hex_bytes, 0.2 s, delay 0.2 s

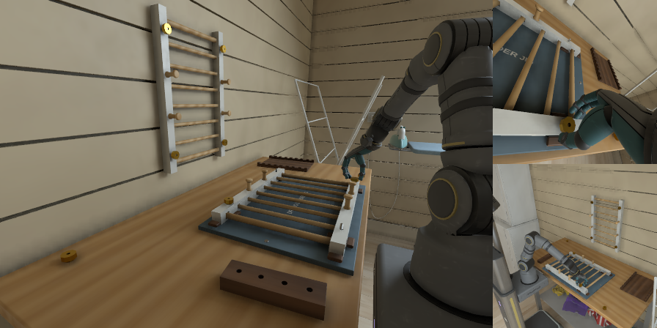R 373 243 796, 7 99 -13, -46 14 88, 36, tips 13 15 104, 20 64 105, 5 64 106. Base. Camera 309, 0 24 97, 100 0 0

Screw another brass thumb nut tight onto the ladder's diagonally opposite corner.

8057EA80980874E27E8DD800800800800800800800800800800800800
